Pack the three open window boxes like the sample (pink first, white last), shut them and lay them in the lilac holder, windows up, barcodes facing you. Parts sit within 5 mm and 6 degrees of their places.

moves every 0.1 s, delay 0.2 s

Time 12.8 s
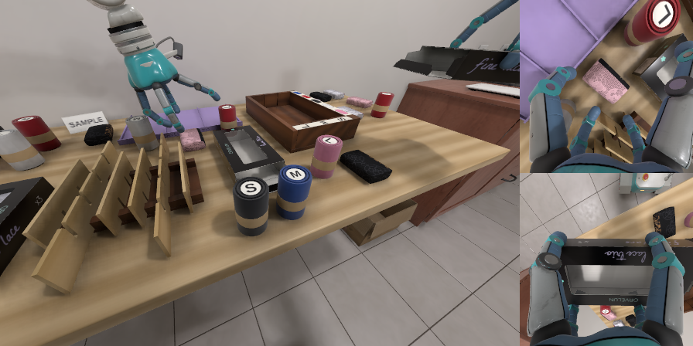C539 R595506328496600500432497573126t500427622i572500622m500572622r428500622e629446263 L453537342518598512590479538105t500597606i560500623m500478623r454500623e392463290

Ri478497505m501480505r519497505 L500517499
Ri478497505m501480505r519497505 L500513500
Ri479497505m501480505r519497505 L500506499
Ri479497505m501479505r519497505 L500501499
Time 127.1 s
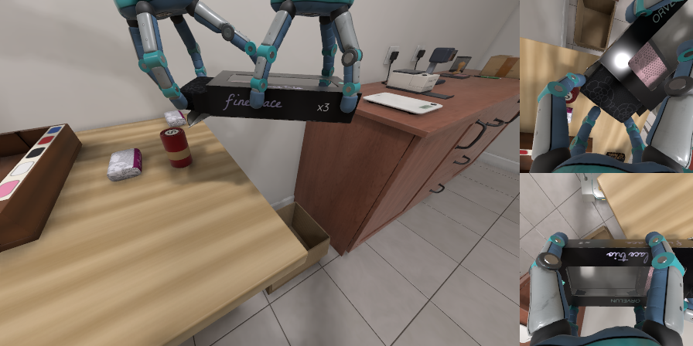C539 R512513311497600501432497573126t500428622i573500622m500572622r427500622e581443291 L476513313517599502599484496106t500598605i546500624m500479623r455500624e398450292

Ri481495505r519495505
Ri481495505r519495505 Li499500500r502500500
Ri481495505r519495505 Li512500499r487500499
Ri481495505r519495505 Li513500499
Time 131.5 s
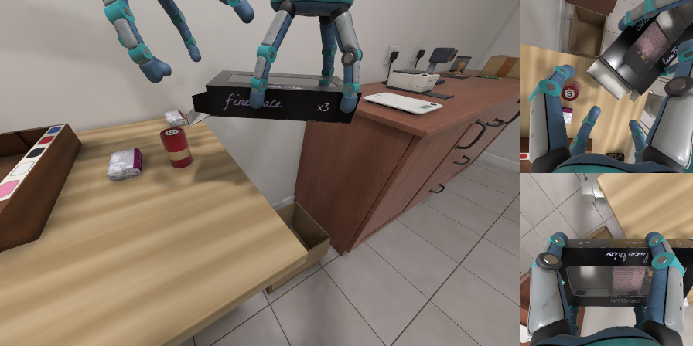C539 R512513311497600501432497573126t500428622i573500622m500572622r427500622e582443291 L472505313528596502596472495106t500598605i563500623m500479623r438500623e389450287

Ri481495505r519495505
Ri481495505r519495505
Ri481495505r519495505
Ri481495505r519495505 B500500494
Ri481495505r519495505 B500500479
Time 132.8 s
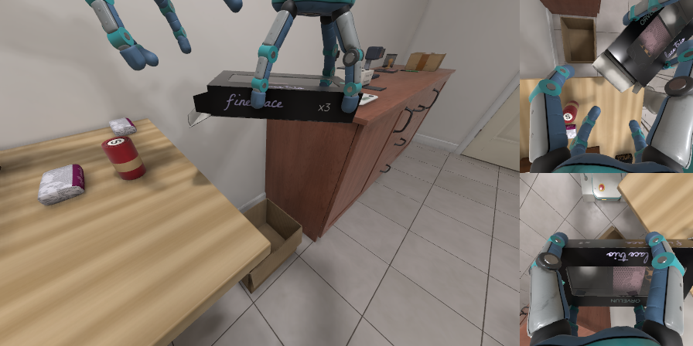C538 R512513311497600501432497573126t500428622i573500622m500572622r427500622e582443291 L470503313527596502596473495106t500598605i563500623m500479623r438500623e388449286

Ri481495505r519495505
Ri481495505r519495505
R500499500i481495505r519495505
Ri481495505r519495505
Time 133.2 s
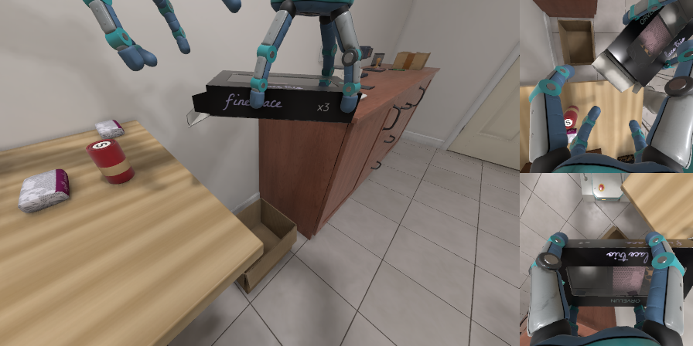C538 R512513311497600501432497573126t500428622i573500622m500572622r427500622e582443291 L470503313527596502596473495106t500598605i563500623m500479623r438500623e388449286

Ri481495505r519495505
Ri481495505r519495505
Ri481495505r519495505
Ri481495505r519495505
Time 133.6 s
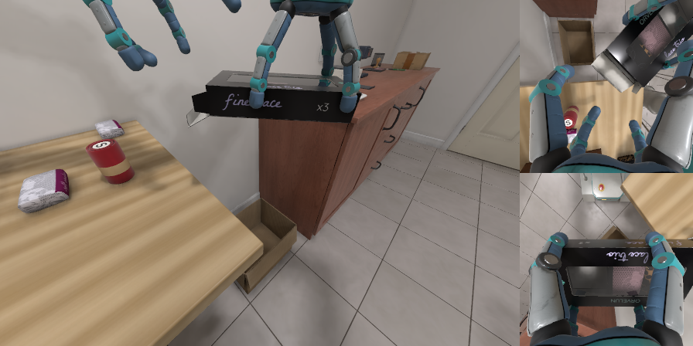C539 R512513311497600501432497573126t500428622i573500622m500572622r427500622e581443291 L470503313527596502596473495106t500598605i563500623m500479623r438500623e388449286

R498498499i481495505r519495505 L498499500 B500500500
R490498502i481495505r519495505 L490502505500497500500
R480498505i481495505r519495505 L479505511500493500500
R470498507i481495505r519495505 L466509517500489501500
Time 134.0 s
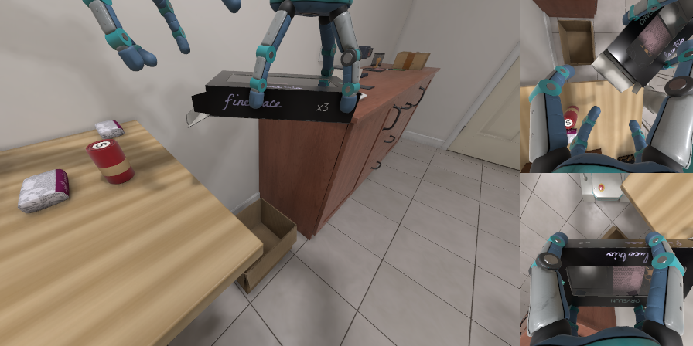C539 R511513311497600501432497573126t500428622i573500622m500572622r427500622e581443291 L469503313527596502596473495106t500598605i563500623m500479623r438500623e388449286

R465498508i481495505r519495505 L458511521500487501500
R470498507500501500500i481495505r519495505 L455512524500486501500
R478498505i481495505r519495505 L454513525500485501500
R489498502i481495505r519495505 L454513524499485501500
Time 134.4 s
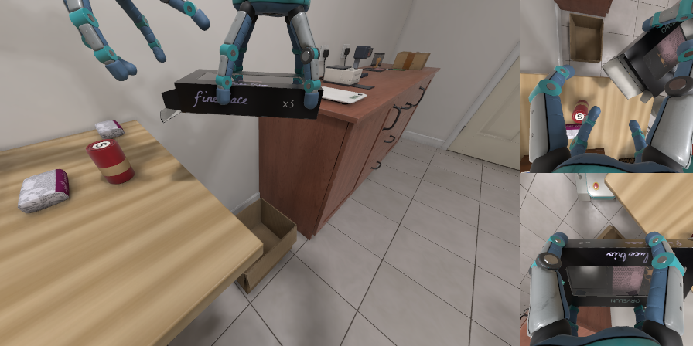C539 R500513314497600501432497573126t500428622i573500622m500572622r427500622e570446293 L456507320525597506596474509106t500598605i563500623m500479623r438500623e380451281

Ri481495505r519495505 L454513524500485501500
Ri481495505r519495505 L454512524500485501500e491503491
Ri481495505r519495505 L455512525500486502500e494503494
Ri481495505r519495505 L455512525500486502500e496506497
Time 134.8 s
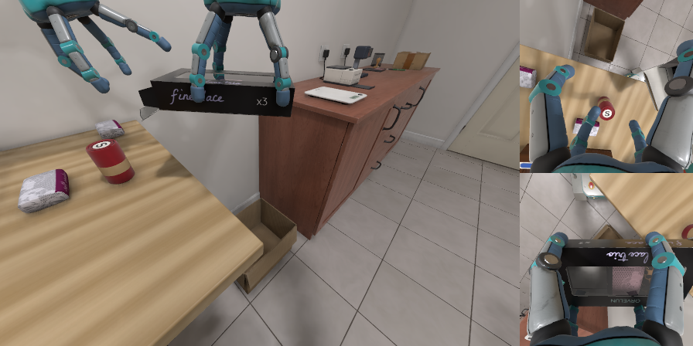C539 R494513315497600501433497574126t500428622i573500622m500572622r427500622e563447293 L436513331522597510592476531106t500598605i563500623m500479623r438500623e373454275

Ri481495505r519495505 L454513524500485501500e497506498
Ri481495505r519495505 L454513524500485501500
Ri481495505r519495505 L455514524500486501500
Ri481495505r519495505 L461520522500487501500
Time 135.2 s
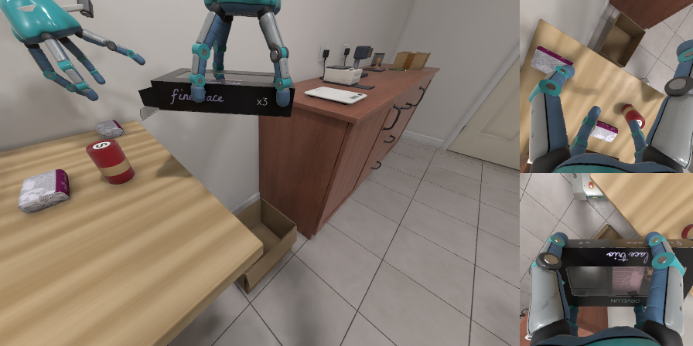C539 R494513315497600501433497574126t500428622i573500622m500572622r427500622e564447293 L415519343518597514583478550106t500598605i563500623m500479623r438500623e371456273

Ri481495505r519495505 L467526517500489501500
Ri481495505r519495505 L480527510500493501500
R500499499i481495505r519495505 L492522504
Ri481495505r519495505 L499512500
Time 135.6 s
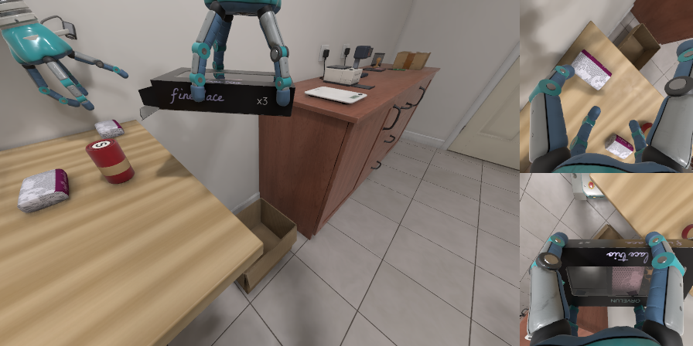C539 R494513315497600501433497574126t500428622i573500622m500572622r427500622e564447293 L398528352513598516572479566106t500598605i563500623m500479623r438500623e372461275

Ri481495505r519495505
Ri481495505r519495505
Ri481495505r519495505
Ri481495505r519495505 L500498500
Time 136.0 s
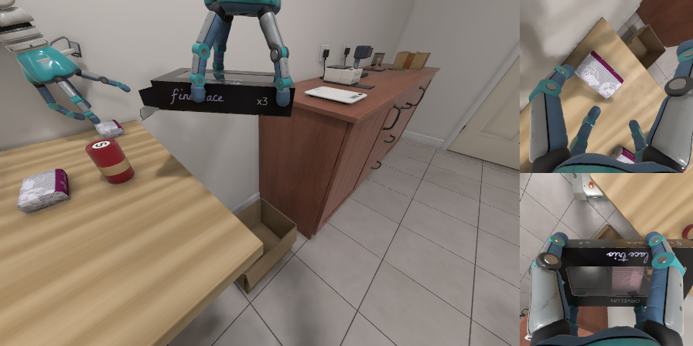C539 R494513315497600501433497574126t500428622i573500622m500572622r427500622e564447293 L396535353512598517571480567106t500598605i563500623m500479623r438500623e373465276

Ri481495505r519495505
Ri481495505r519495505 L498501501501500501500
Ri481495505r519495505 L494506504503499502500
Ri481495505r519495505 L493512505
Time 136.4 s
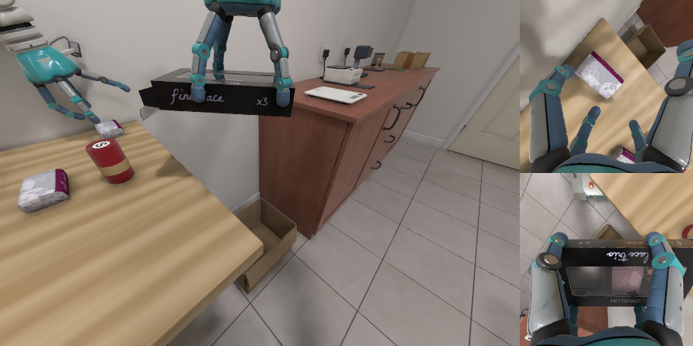C539 R494513315497600501433497574126t500428622i573500622m500572622r427500622e564447293 L396535354512598517571480567106t500598605i563500623m500479623r438500623e373465276

Ri482495505r519495505 L497517503501499501500
Ri482495505r519495505 L500518500
Ri481495505r519495505 L500517499
Ri481495505r519495505 L500514499
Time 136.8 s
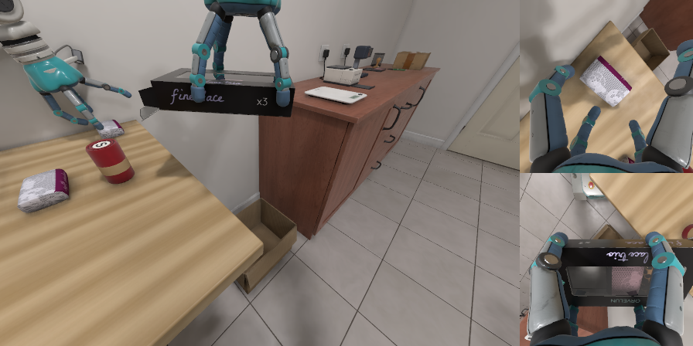C539 R494513315497600501433497574126t500428622i573500622m500572622r427500622e564447293 L394540356510598519571479568106t500598605i563500623m500479623r438500623e374468277

Ri481495505r519495505 L500512499
Ri481495505r519495505 L499508499
Ri481495505r519495505 L500503499
Ri481495505r519495505
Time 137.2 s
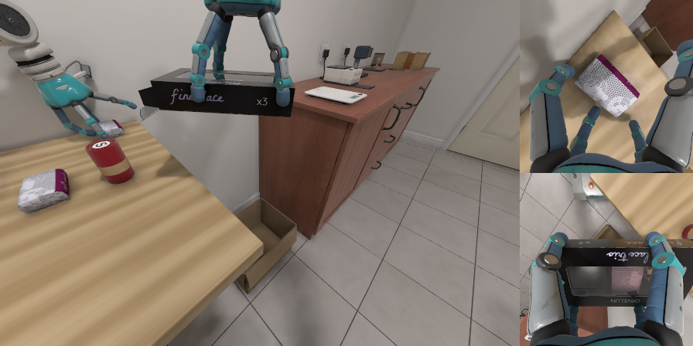C539 R494513315497600501433497574126t500428622i573500622m500572622r427500622e564447293 L394547356510598520571479568106t500598605i563500623m500479623r438500623e375471278

Ri481495505r519495505
Ri481495505r519495505 L500498499
Ri481495505r519495505
Ri481495505r519495505
Ri481495505r519495505
Ri482495505r519495505 L500497499
Ri482495505r519495505
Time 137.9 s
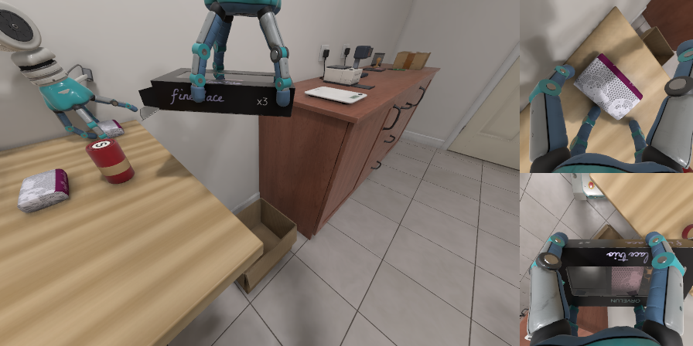C539 R494513315497600501433497574126t500428622i573500622m500572622r427500622e564447293 L393549356510598520571479568106t500598605i563500623m500479623r438500623e375472278

Ri481495505r519495505
Ri481495505r519495505
Ri481495505r519495505 Li493500500r507500500
Ri482495505r519495505 Li492500501r513500502
Ri482495505r519495505 Li492500501r513500502
Ri481495505r519495505 Li493500500r513500501
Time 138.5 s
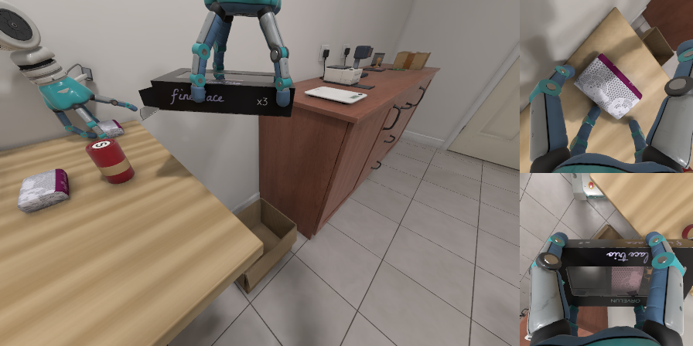C539 R494513315497600501433497574126t500428622i573500622m500572622r427500622e564447293 L393548355510598520571479568106t500598605i562500623m500479623r439500623e375472278

Ri481495505r519495505 Lr513500500
Ri481495505r519495505 Li495500499r513500499
Ri482495505r519495505 Lr513500499
Ri482495505r519495505 Lr513500498
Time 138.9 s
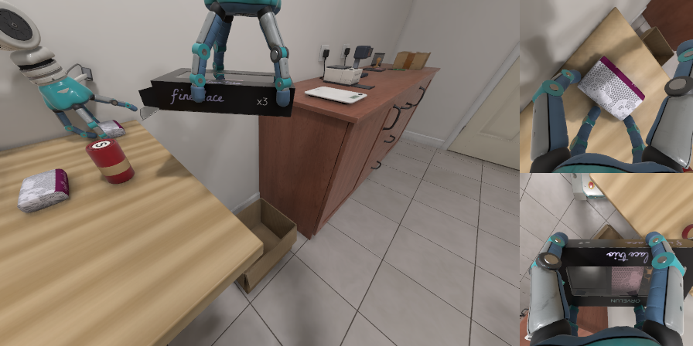C539 R494513315497600501433497574126t500428622i573500622m500572622r427500622e564447293 L393548356510598520571479568106t500598605i553500624m500479623r454500625e375472278

Ri481495505r519495505 Li495500500r513500498
Ri481495505r519495505 Li491500500r513500498
Ri481495505r519495505 Li487500500r513500497
Ri482495505r519495505
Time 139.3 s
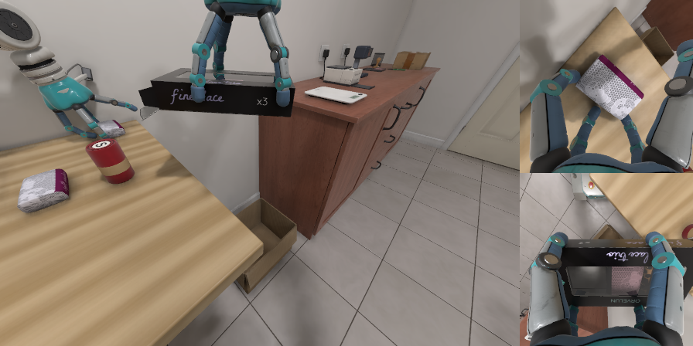C539 R494513315497600501433497574126t500428622i573500622m500572622r427500622e564447293 L393548355510598520571479568106t500598605i554500623m500479623r462500624e375472278

Ri482495505r519495505
Ri482495505r519495505 L501497499
Ri481495505r519495505 L501487499
Ri481495505r519495505 L500474499
R500498499i481495505r519495505 L501460497
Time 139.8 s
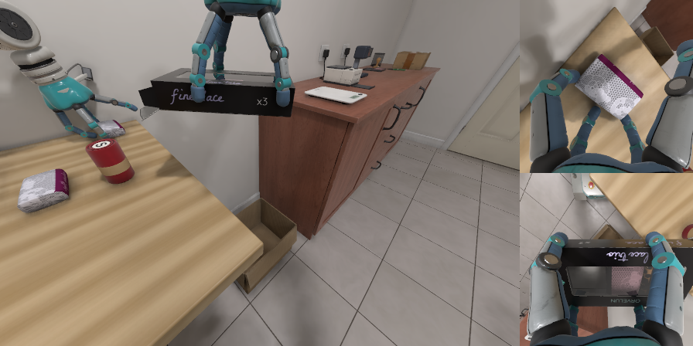C539 R494513315497600501433497574126t500428622i573500622m500572622r427500622e564447293 L394548355510598520571479568106t500598605i554500623m500479623r463500624e375472278

Ri482495505r519495505 L505452494500501500500
Ri482495505r519495505 L515454487500505500500
Ri482495505r519495505 L526463479500510500500
Ri481495505r519495505 L535473473500514501500
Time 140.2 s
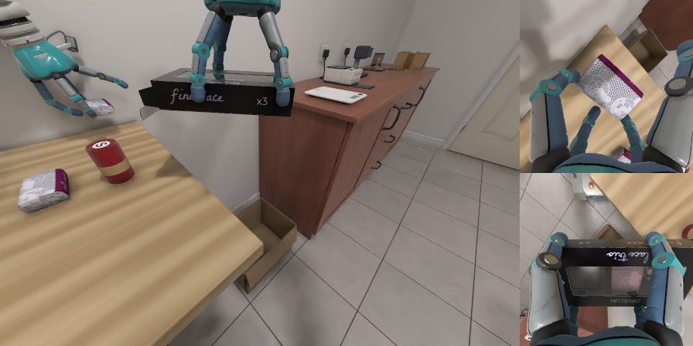C539 R494513315497600501433497574126t500428622i573500622m500572622r427500622e564447293 L395531354510598520572479567106t500598605i554500623m500479623r463500624e373464275

Ri481495505r519495505 L540479471501517501500e496485493
Ri482495505r519495505 L542483470500518500500e498487495
Ri482495505r519495505 L542483470500518500500
Ri482495505r519495505 L542483470500518501500
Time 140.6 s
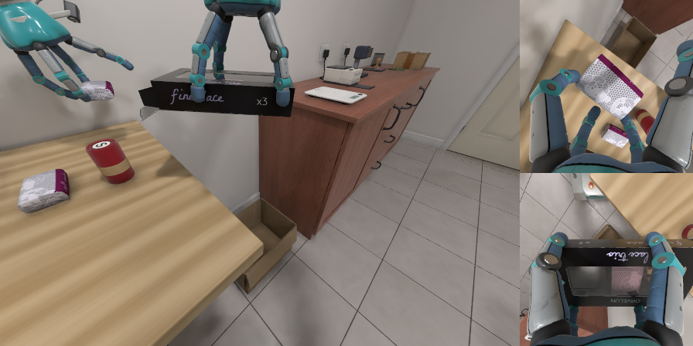C539 R494513315497600501433497574126t500428622i573500622m500572622r427500622e564447293 L409521344512598518583480552106t500598605i554500623m500479623r463500624e370456271

Ri481495505r519495505 L542483471500518501500
Ri481495505r519495505 L543483471500518500500
Ri482495505r519495505 L542484470500518500500
Ri482495505r519495505 L541483471500518501500
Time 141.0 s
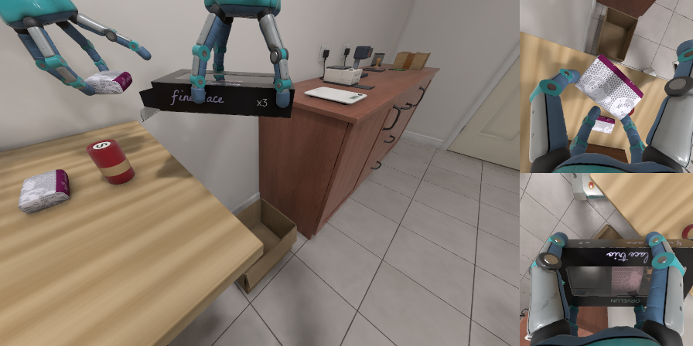C539 R494514315497600501433497574126t500428622i573500622m500572622r427500622e563447293 L430513330516598514595481524106t500598605i554500623m500479623r463500624e370453271

Ri482495505r519495505 L539484473500517501500e512491511
R500498500500500499500i481495505r519495505 L531487478500513500500
R499498500500499498500i481495505r519495505 L521491484500509500500
R498498499i482495505r519495505 L510495492
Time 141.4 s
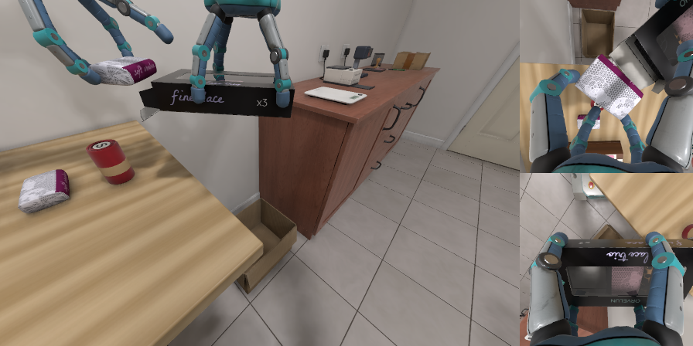C539 R494514315497600501433497574126t500428622i573500622m500572622r427500622e563447293 L447507318518598510598482499106t500598605i554500623m500479623r463500624e375449275

Ri482495505r519495505 L503498497
Ri482495505r519495505
Ri482495505r519495505
Ri482495505r519495505
Ri481495505r519495505
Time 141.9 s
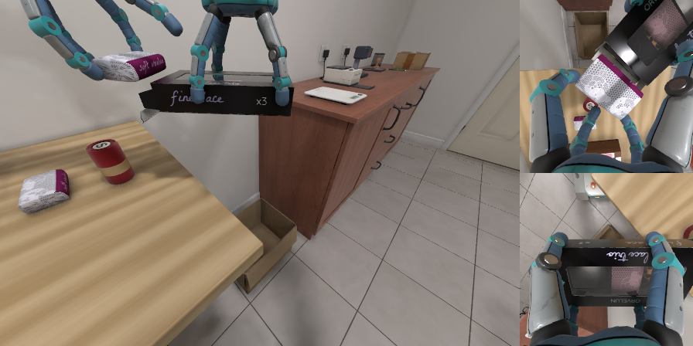C539 R494513316499600501432499573126t500428622i573500622m500572622r427500622e562447293 L451506315519598509598482493106t500598605i554500623m500479623r463500624e377448277

Ri481495505r519495505
Ri482495505r519495505
Ri482495505r519495505
Ri482495505r519495505
Ri482495505r519495505
Ri482495505r519495505
Rt500520505i478495505m500476506r522495505
Rt500521505i478495505m500475506r523495505
Ri477495505r523495505
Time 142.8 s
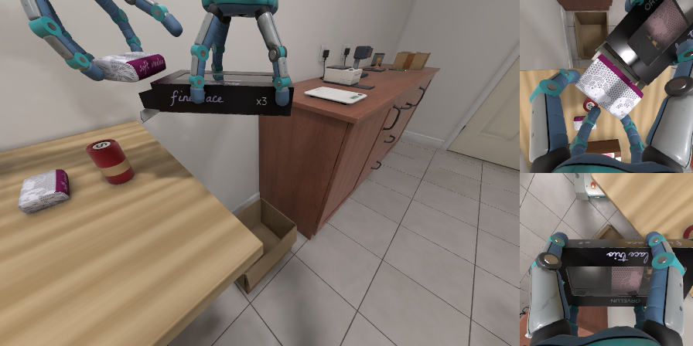C539 R494513316499600501432499573126t500428622i573500622m500572622r427500622e562447293 L451506315519598509598482494106t500598605i554500623m500479623r463500624e377448277

Ri478495506r523495506
Ri478495506r523495506
Ri478495506r523495506
Ri477495505r523495505
Ri477495505r523495505 L502500499500501500500
Ri478495505r523495505 L505503499
Ri478495505r523495505 L505508499501501500500
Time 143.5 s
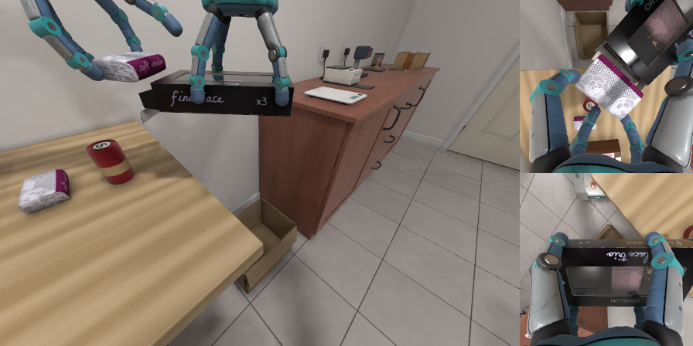C539 R494513316499600501432499573126t500429623i573500622m500572622r428500622e562447293 L451506315519598509598482494106t500598605i554500623m500479623r463500624e377448277

Ri478495505r523495505 L503512500501501500500
Ri478495505r523495505 L503513500
Ri478495505r523495505 L504512499
Ri478495505r523495505 L506509499
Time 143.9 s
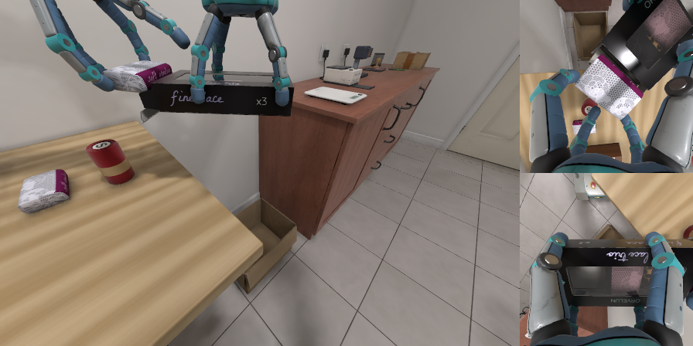C539 R494513316499600501432499573126t500429623i572500622m500572622r428500622e562447293 L453509315519598509598482492106t500598605i554500623m500479623r463500624e378450279

Ri478495506r523495506 L507504499
Ri478495506r523495506 L507500499
Ri478495505r523495505 L508499499
Ri478495505r523495505 L506499500
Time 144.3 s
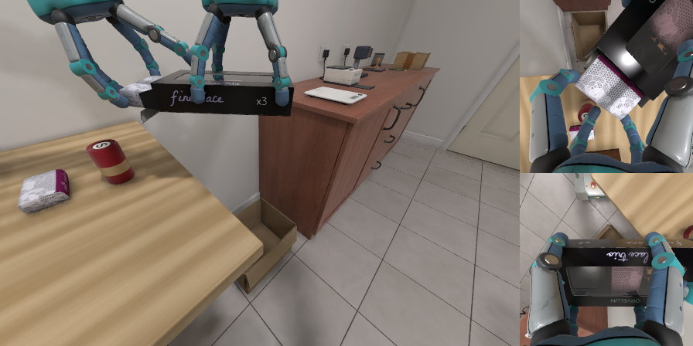C539 R494513316499600501432499573126t500429623i572500622m500572622r428500622e562447293 L455514315519598509598482492106t500598605i554500623m500479623r463500624e380453281

Ri478495505r523495505
Ri478495505r523495505
Ri478495505r523495505
Ri478495505r523495505
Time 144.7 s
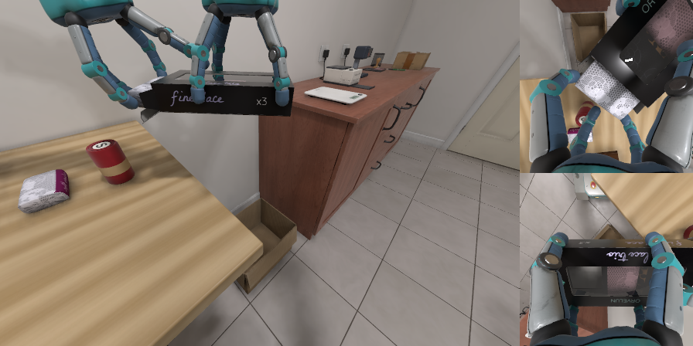C539 R494513316499600501432499573126t500429623i572500622m500572622r428500622e562447293 L458514315519598509598482492106t500598605i554500623m500479623r463500624e382453282

Ri478495505r523495505 Li507500500r487500501
Ri478495505r523495505 Li509500499
Ri478495505r523495505 Li511500498r487500500
Ri478495505r523495505 Li507500499r487500499
Ri478495505r523495505 Li503500501r487500499
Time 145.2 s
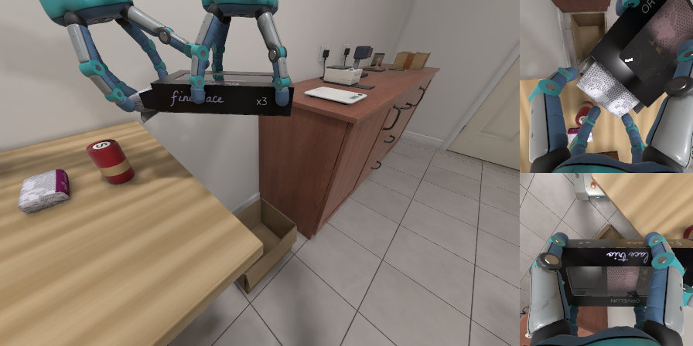C539 R494513316499600501432499573126t500429623i572500622m500572622r428500622e562447293 L458514315519598509598482492106t500598605i558500623m500479623r456500625e382453282

Ri478495505r523495505 Li499500501r488500499
Ri478495505r523495505 Li498500501r492500499
Ri478495505m499475506r523495505
Ri478495505m499475506r523495505
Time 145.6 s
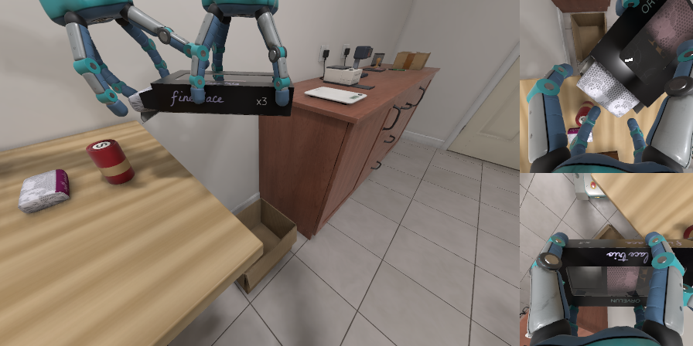C539 R494513316499600501432499573126t500429623i572500622m500572622r428500622e562447293 L458514315519598509598482492106t500598605i564500623m500479623r440500624e382453282

Ri479495505m499475506r523495505
Ri479495505m499475506r523495505
Ri479495505r523495505
Ri479495505r523495505
Ri479495505r523495505 L500501500498499500500
Ri479495505r523495505 L499504503493498499500
Ri479495505r523495505 L500504503493499497500
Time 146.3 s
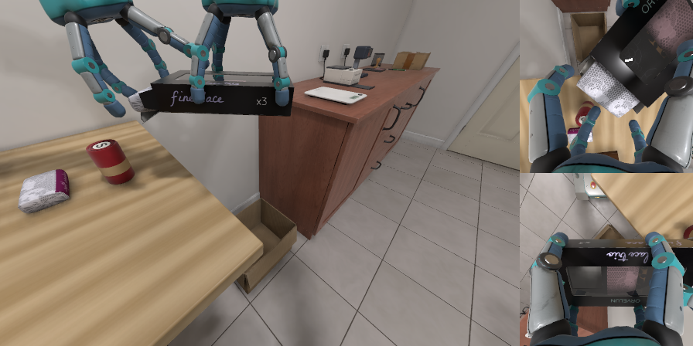C539 R494513316499600501432499573126t500429623i572500622m500572622r428500622e562447293 L458514316519598509598482492106t500598605i563500623m500479623r438500623e382453282

Ri479495505r523495505 L503502501496500496500
R500498499i479495505r523495505 L505499499499500496500
Ri479495505r523495505 L507495499500500496500
Ri479495505r523495505 L509494499500500495500
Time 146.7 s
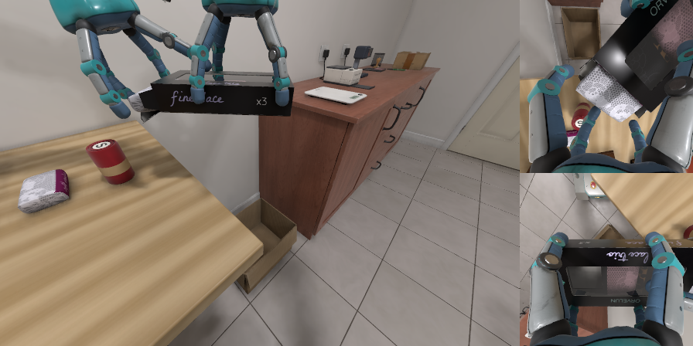C539 R494513316499600501432499573126t500429623i572500622m500572622r428500622e562447293 L458516316523597501597477495106t500598605i563500623m500479623r438500623e382455283

Ri479495505r523495505 L510494498500500495500
Ri479495505r523495505 L511494498500500496500
Ri479495505r523495505 L512496498500500497500
Ri479495505r523495505 L512498499500500497500
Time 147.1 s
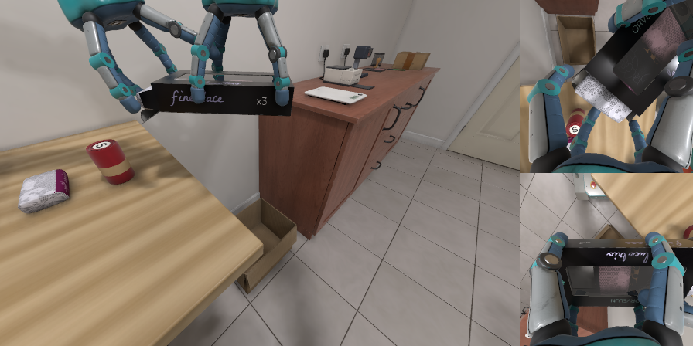C539 R494513316499600501432499573126t500429623i572500622m500572622r428500622e562447293 L462514316530595501595470495106t500598605i563500623m500478623r438500623e382456283

Ri479495505r523495505 L512498499e505500504
Ri479495505r523495505 L511498498500500498500e506498504
Ri479495505r523495505 L510499498
Ri479495505r523495505 L509499499
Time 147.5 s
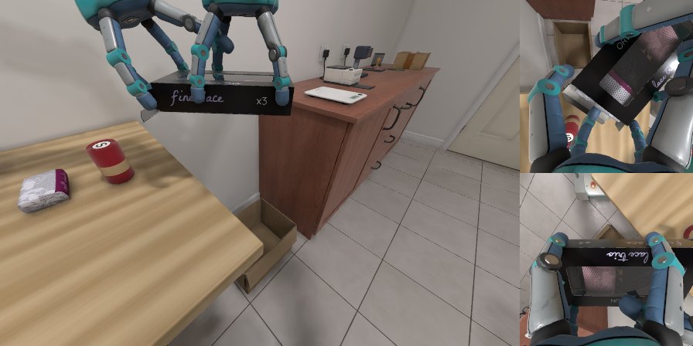C539 R494513316499600501432499573126t500429623i572500622m500572622r428500622e562447293 L468513316533594501594467495106t500598605i563500623m500478623r438500623e384456285

Ri479495505r523495505 L507499499
Ri479495505r523495505 L505498499
Ri479495505r523495505
Ri479495505r523495505
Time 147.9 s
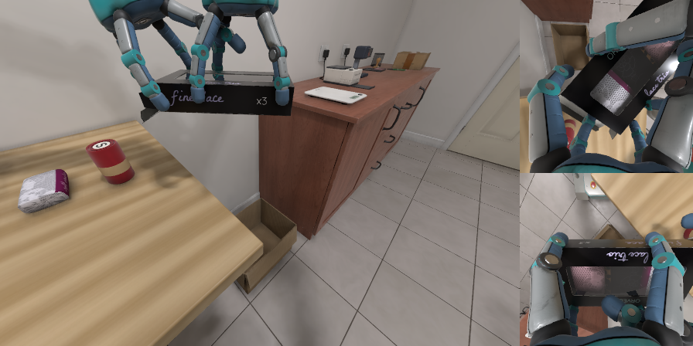C539 R494513316499600501432499573126t500429623i572500622m500572622r428500622e562447293 L471514316534594501594466495106t500598605i563500623m500478623r438500623e387456287

Ri479495505r523495505
Ri479495505r523495505 L500499499
Ri479495505r523495505
Ri479495505r523495505 L501499499
Ri479495505r523495505
Ri479495505r523495505
Ri479495505r523495505
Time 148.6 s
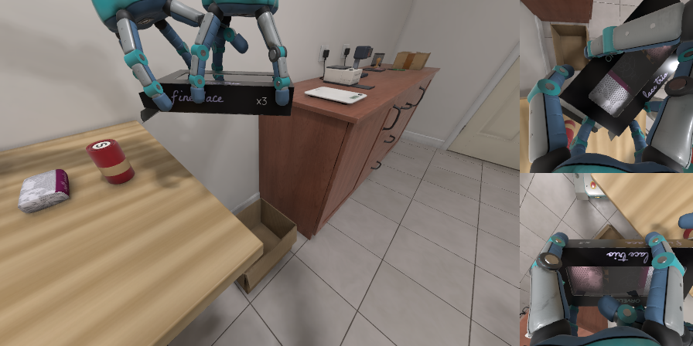C539 R494513316499600501432499573126t500429623i572500622m500572622r428500622e562447293 L472514316534594501594466495106t500598605i563500623m500478623r438500623e387456287

Ri479495505r523495505
Ri479495505r523495505
Ri479495505r523495505 L495497500500500499500
Ri479495505r523495505 L486495501500500496500
Ri479495505r523495505 L477494502500500493500
Ri479495505r523495505 L473494503500500491500
Ri479495505r523495505 L473498503500500489500
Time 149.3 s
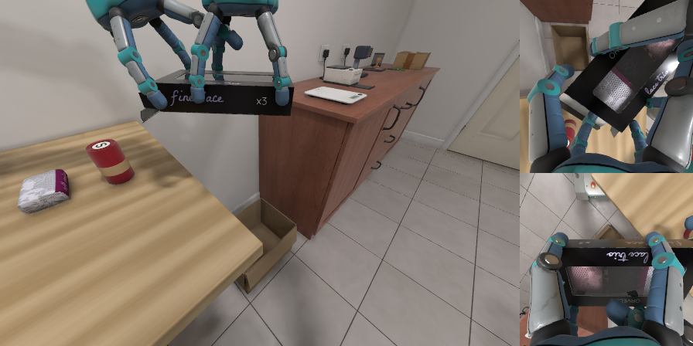C539 R494513316499600501432498573126t500429623i572500622m500572622r428500622e562447293 L469513316536593501593464495106t500598605i563500623m500478623r438500623e384457285

Ri479495505r523495505 L475507502500501487500
Ri479495505r523495505 L480515501500501485500
Ri479495505r523495505 L489521501499500484500
Ri479495505r523495505 L499521500499500484500
